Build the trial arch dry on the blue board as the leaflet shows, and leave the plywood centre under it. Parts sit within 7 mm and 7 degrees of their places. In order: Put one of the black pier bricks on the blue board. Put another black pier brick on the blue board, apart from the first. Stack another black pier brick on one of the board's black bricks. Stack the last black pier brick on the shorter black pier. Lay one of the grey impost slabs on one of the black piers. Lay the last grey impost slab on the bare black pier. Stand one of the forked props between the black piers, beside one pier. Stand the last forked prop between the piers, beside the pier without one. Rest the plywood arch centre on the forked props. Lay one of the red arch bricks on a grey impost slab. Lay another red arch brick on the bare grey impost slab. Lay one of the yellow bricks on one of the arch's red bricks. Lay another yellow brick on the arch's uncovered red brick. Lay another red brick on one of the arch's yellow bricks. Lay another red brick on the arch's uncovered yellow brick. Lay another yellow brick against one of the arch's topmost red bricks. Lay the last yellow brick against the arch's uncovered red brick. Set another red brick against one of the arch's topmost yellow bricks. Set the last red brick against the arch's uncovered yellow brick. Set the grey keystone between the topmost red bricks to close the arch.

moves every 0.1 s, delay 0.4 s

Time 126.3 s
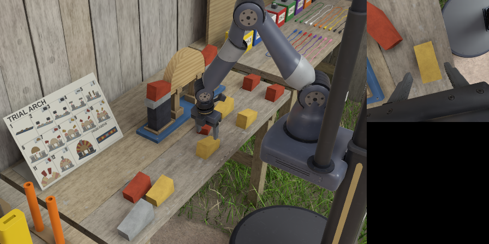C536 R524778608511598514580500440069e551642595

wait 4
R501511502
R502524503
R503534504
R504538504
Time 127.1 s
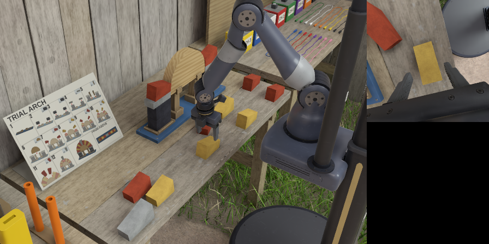C536 R524778608511598514580500440069e550643595

R504532503
R502520502
R501511501
R501506501
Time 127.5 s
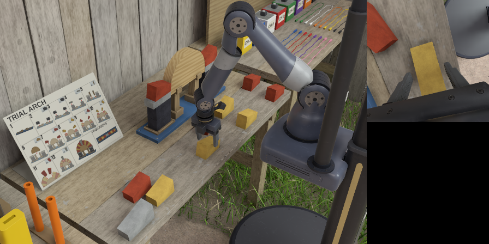C536 R525790610511598514580500440069e544649597

hold
hold
R501499500499500500472
hold
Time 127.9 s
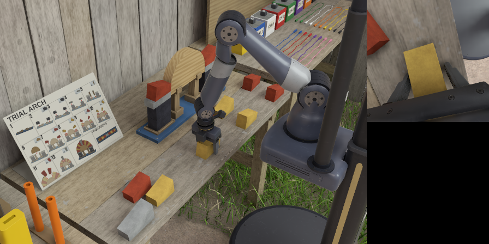C536 R526798611511598514580500440069e538658599

hold
hold
hold
hold
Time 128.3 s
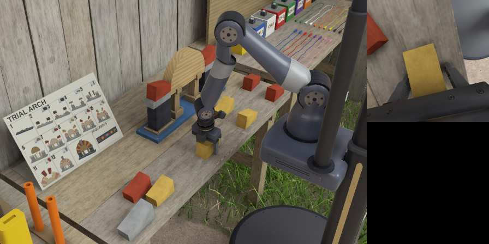C536 R526799611511599513580499440064e538658600

hold
hold
R501495500
R501488500
R500478501
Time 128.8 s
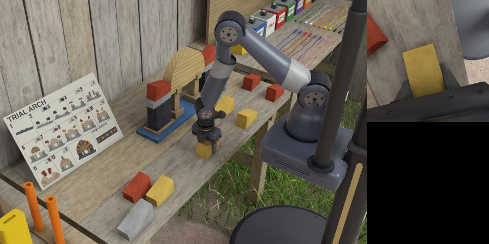C536 R526799611511599513580499440050e538658600

R498467502500500501500
R494458504498500502500
R490452507497500502500
R486450511496500502500
R482452513496500503500
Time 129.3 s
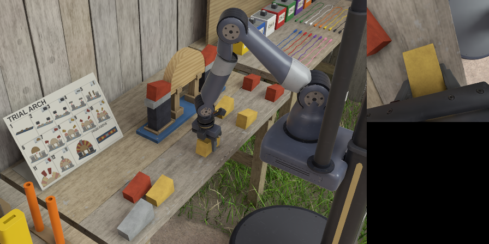C536 R526794611511599513580499440050e540655599

R478453516496500503500
R476455517496500503500
R473457520496500503500
R472458521496500503500
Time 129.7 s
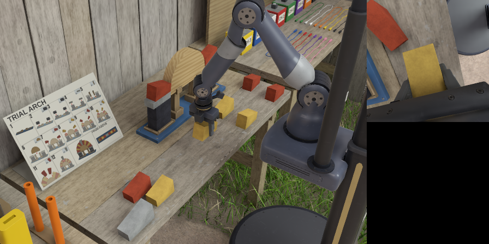C536 R521775613508599509580499440050e553641599

R471462522496500503500
R468464524496500504500
R467468525497500503500
R465469527497500503500
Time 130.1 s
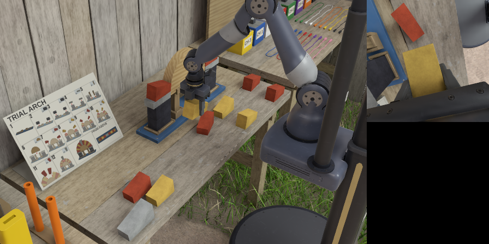C536 R510755621503600503580499440050e562634602

R464473528496500503500
R464479529496500504500
R467488528497500503500
R472496525498500502500
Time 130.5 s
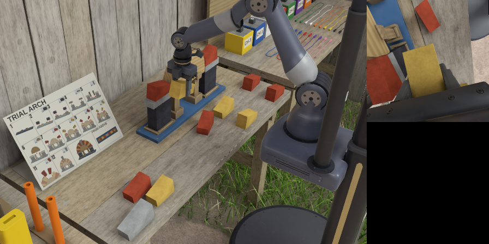C536 R496740631499600497580499441050e562636606

R482505518
R493509510
R499506504500500501500
hold
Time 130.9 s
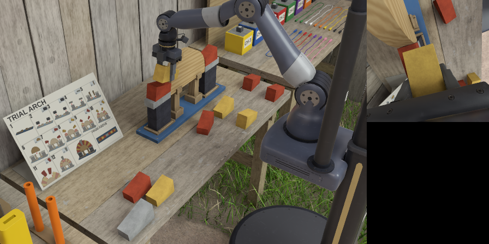C536 R480732643495599491581499441050e554644614

R501498500
hold
R501499500
R502504501
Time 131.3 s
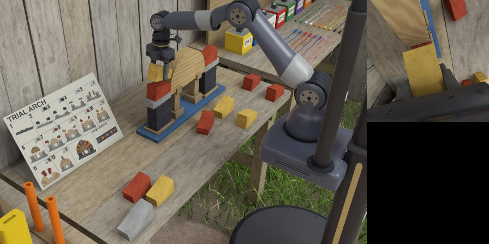C536 R475736649494599490581499441050e550651618

R503510502
R503510502500500501500
R503507502
R502504501
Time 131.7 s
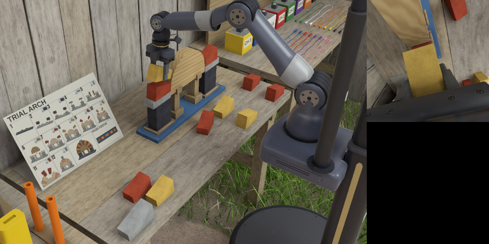C536 R475736649494599490581499441050e550651618

R502502501
R502500500
R502499500
hold
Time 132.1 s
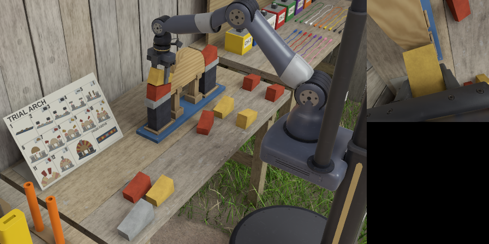C536 R475741650493599490581500441050e549652619

hold
R501499500500500500516
hold
hold
hold
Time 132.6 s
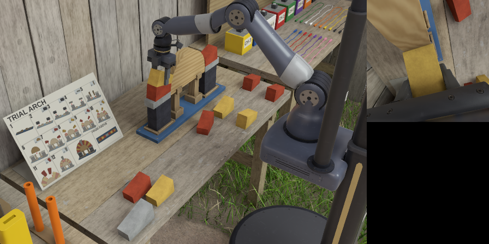C536 R476742650493599490581499441050e549652619

hold
hold
hold
hold
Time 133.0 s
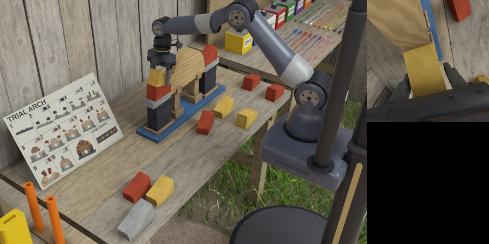C536 R475742650493599490581500441066e549653619

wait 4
R502495500
R502488500
R503478501
R503469502
R504460502
R504454498500501500500
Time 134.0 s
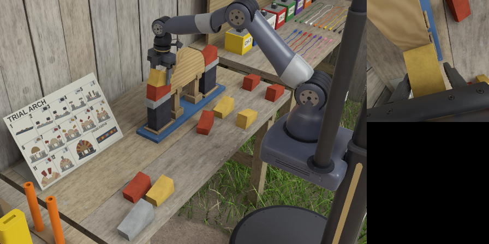C536 R476741650493599490581499441066e549652619

R504459486
R504471472500500500497
R504486459
R504498451499500501500
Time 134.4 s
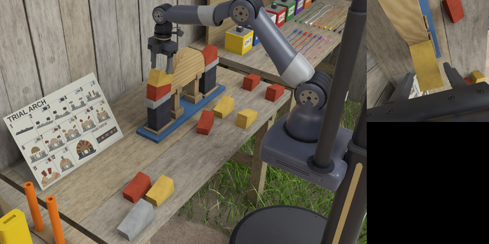C536 R477726650493599490581500441066e552648618

R504508447
R503514448
R503518450
R503521451499500501500
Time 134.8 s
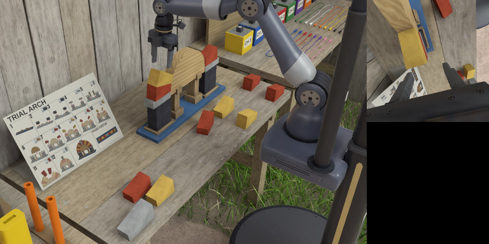C536 R478716637493599490580500440063e557641611

R503523453
R502525453
R502527454499500500500
R503528454498500501500
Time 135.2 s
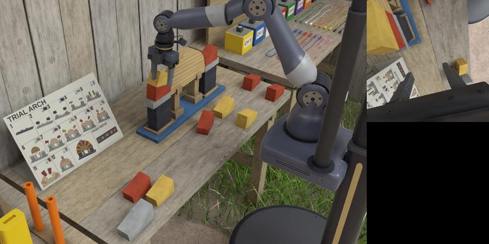C536 R479723614492599489580500440063e560636600

R503528456
R502530456
R502532457
R502532457499499501500
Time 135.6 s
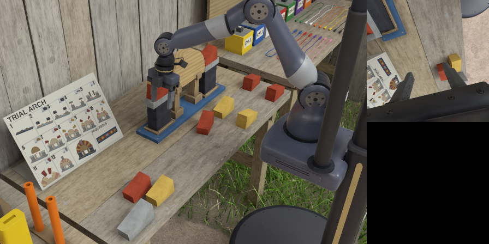C536 R480735593492599488580500440063e558636592

R502533458
R502535459499500501500
R502536461
R502536463498500501500
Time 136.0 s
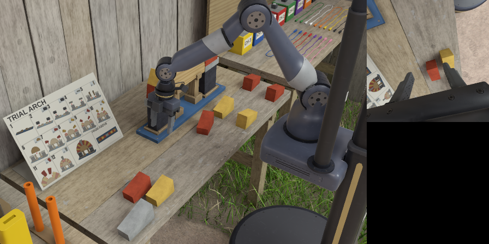C536 R480749574491599488580500440063e553639585

R501533469
R500530475
R500525483
R501519491
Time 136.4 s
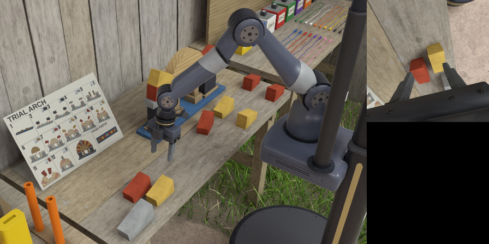C536 R480765556490599487580500440063e546646575

R501509497
hold
hold
hold
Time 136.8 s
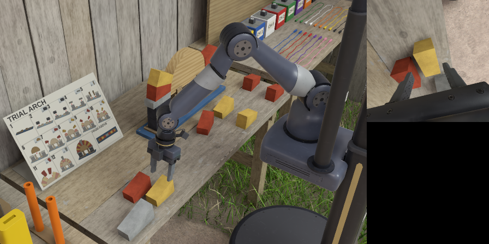C536 R480777547490598486580500440063e540655568

hold
hold
R500499501
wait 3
R500510499
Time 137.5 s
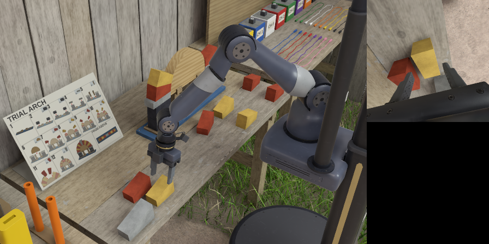C536 R480779546490598486580500440063e539656568

R499523498
R499533497
R498537496
R499531497
R500521498
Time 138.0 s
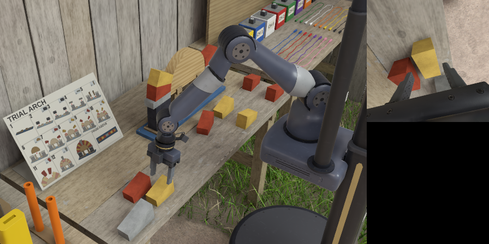C536 R480780546490598486580500440063e538658568

R500511499
R500505500
R500501500
hold
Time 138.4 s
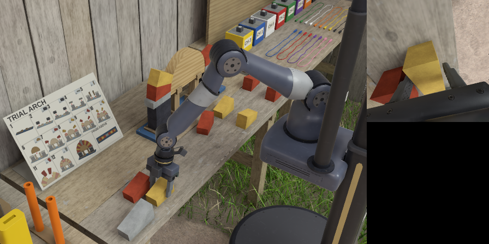C536 R479795545490598486580499440063e533669565

R501499500500500500478
hold
hold
hold
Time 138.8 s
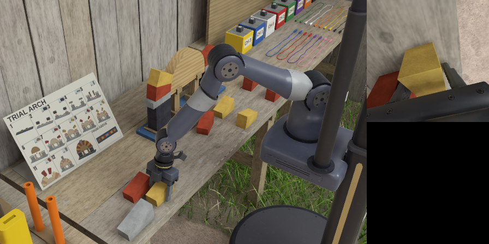C536 R479799544490598486580500440063e531671565

hold
hold
hold
hold
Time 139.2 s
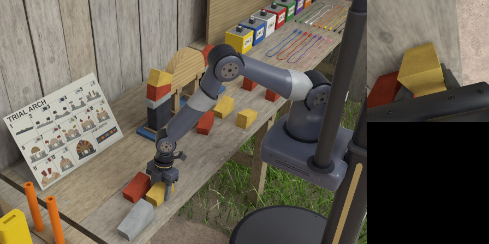C536 R479799544490598486580499440050e531671565

R501494500
R501488501
R500476501
R501466502
R503455508
R505450516501500500500
R507450525
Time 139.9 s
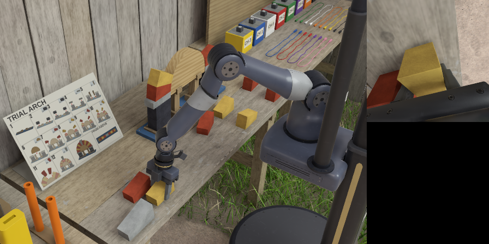C536 R479797544490598486580499440050e532670565

R509454531501500499500
R510457535502500498500
R511459537502500498500
R512460539502500499500
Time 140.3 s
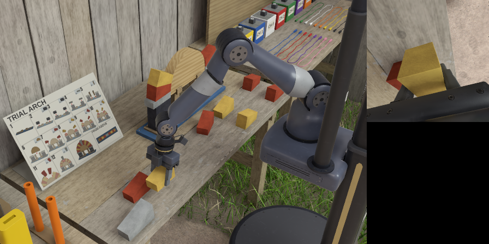C536 R480780548490599486580500440050e539657568

R513462542502500499500
R513464544502500498500
R513467543502500498500
R513467545503500498500
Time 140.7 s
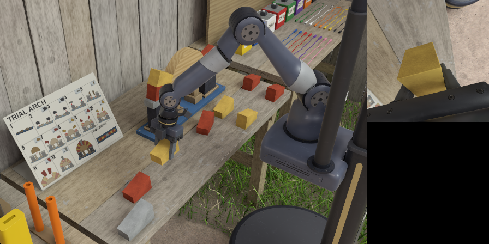C536 R483761562492599488580500440050e548644577

R514469546
R514471547502500499500
R514472549502500499500
R514474548503500498500
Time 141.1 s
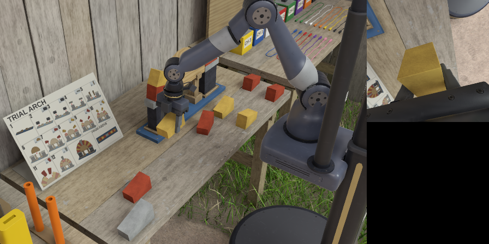C536 R489746581494599490580499440050e559635586

R514475550
R515476550502500499500
R515478550502500498500
R515479550503500498500
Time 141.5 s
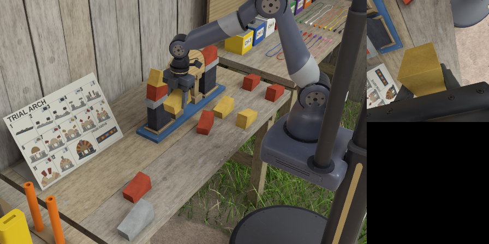C536 R494734600495600493580500440050e567630593

R515482550
R515483551502500499500
R515484553502500498500
R515487552503500498500
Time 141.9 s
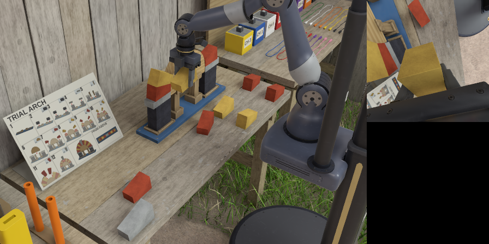C536 R501724622498600496580500441050e573628599

R516488553
R516491552502500499500
R516492554502500499500
R515495554503500498500
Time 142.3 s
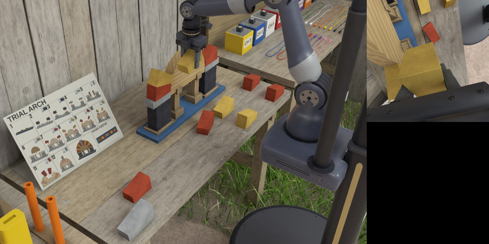C536 R507717644500600499580499441050e575628606

R515497552
R515500551502500499500
R516503553502500499500
R515507552503500499500
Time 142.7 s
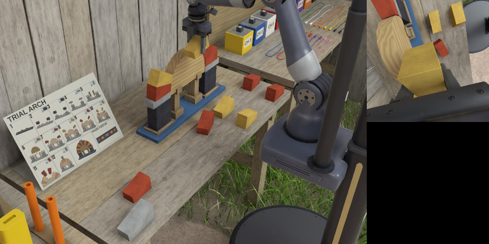C536 R513714668502600502581500441050e575631616

R514512551503500499500
R513518548502500499500
R511524544502500499500
R508529534
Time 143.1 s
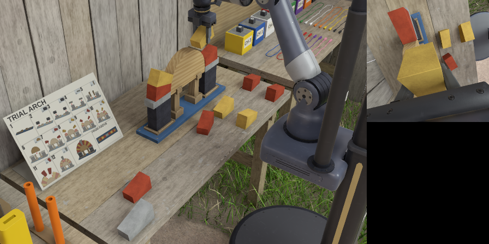C536 R519714691504600504581499441050e573638628

R505531523
R501526511501500500500
R499519503
R499509498
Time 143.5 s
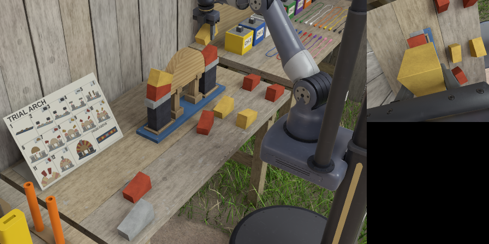C536 R525722713506600507581500441050e571650641

hold
hold
hold
R500498499
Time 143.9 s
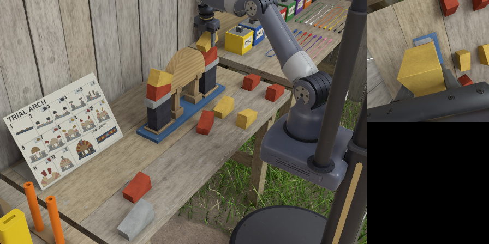C536 R526735719506600508580500441050e570657647

hold
hold
R500498498
hold
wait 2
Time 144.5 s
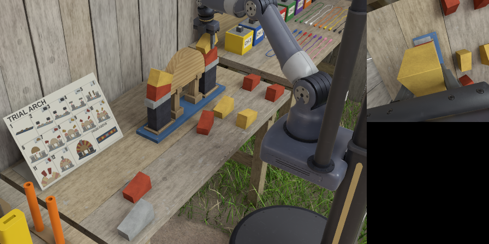C536 R526736719506599508580500441050e569657647

R500505498
R500511497
R500511497
R500507497
R500504498
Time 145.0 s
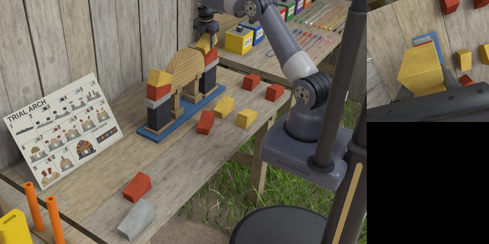C536 R525736719506599508580500441050e569657647

R500502498
hold
R500499499
hold
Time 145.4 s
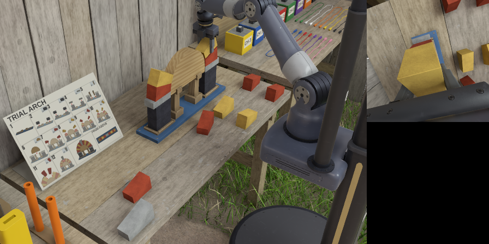C536 R525741718506599508580500441050e569658647

hold
R501499499500500500516
hold
hold
hold
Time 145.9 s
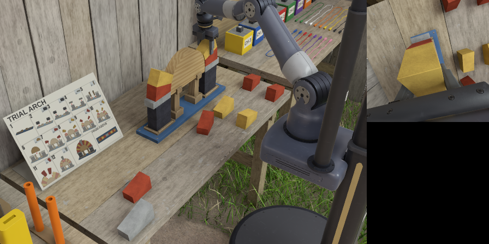C536 R525742718506599508580500441050e568659647

hold
hold
hold
R500495499
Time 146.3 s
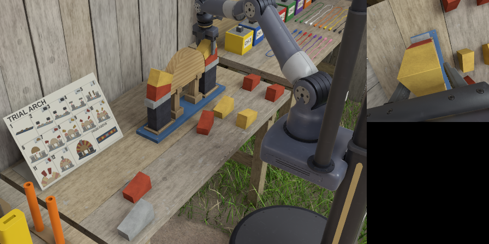C536 R525742718506599508580500441066e568659647

R500489499
R500479498
R500471497
R500463497
R504458499
R516460503
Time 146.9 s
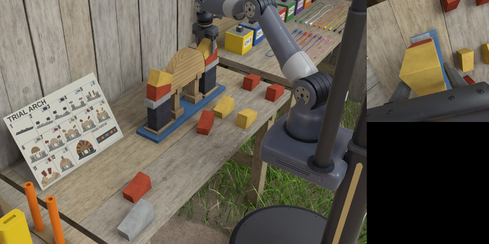C536 R525740717506599508580500441066e568658647

R530467508501500499503
R542481509
R549494509502501499500
R551506507502501498500
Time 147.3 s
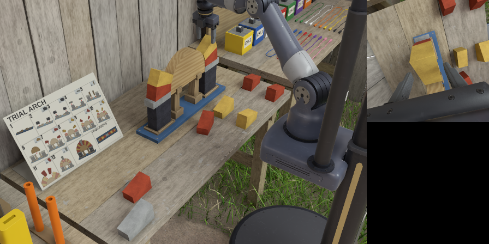C536 R525725717506599508580500441066e570654644

R549514503502500498500
R549521501
R546525499502500499500
R545529498502501498500
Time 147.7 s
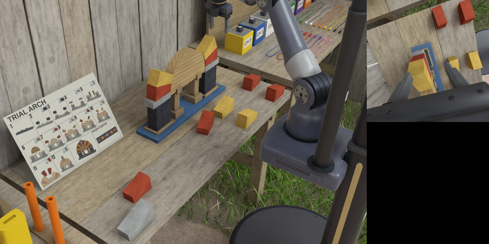C536 R542716721507599510580500440069e579646642

R542530496502501498500
R540533495502500499500
R540535494502500499500
R537536494502500498500
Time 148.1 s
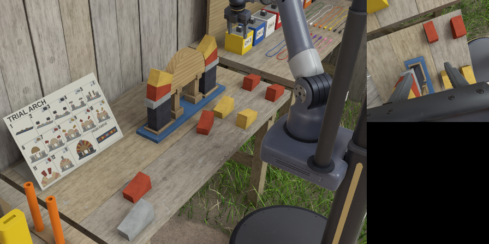C536 R563725722509599513580500440069e589641641

R535537493
R534539492502500499500
R534540492502501498500
R532540491502501498500
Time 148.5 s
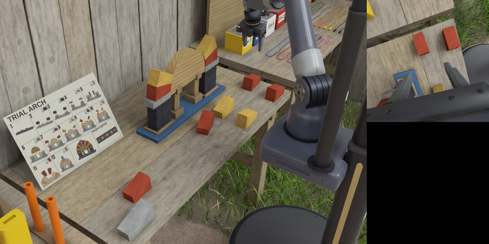C536 R580740720511598516580501439069e595639641

R529540491
R525536492501500499500
R521532493501500499500
R515526495
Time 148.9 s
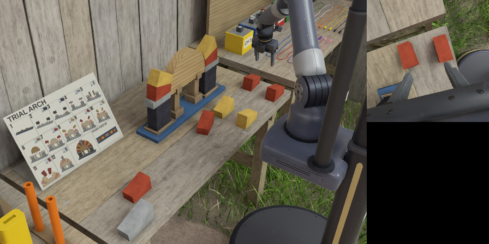C536 R596757717514597518579500439069e600642646

R508518497
R504509499
hold
hold
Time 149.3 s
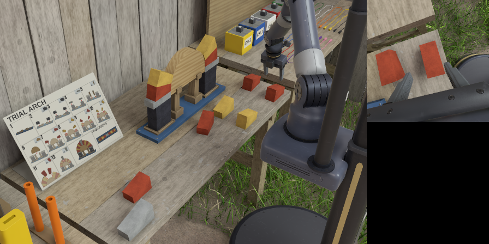C536 R607774713515597520579500438069e604648653

hold
hold
R500510501501500500500
R501523503
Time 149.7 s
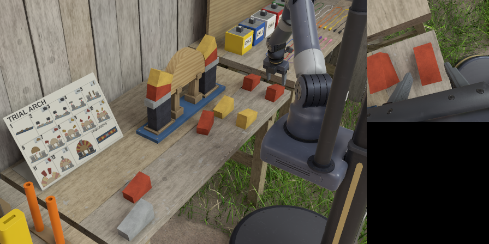C536 R609779713515597520579500438069e605651655

R503534504
R504537505
R503531504
R502520502
R502511501
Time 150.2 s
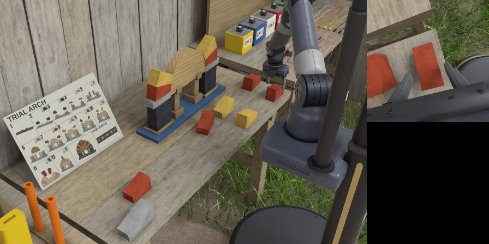C536 R609785714515597520579501438069e605655658

R501506500
hold
hold
R500499500500500500472
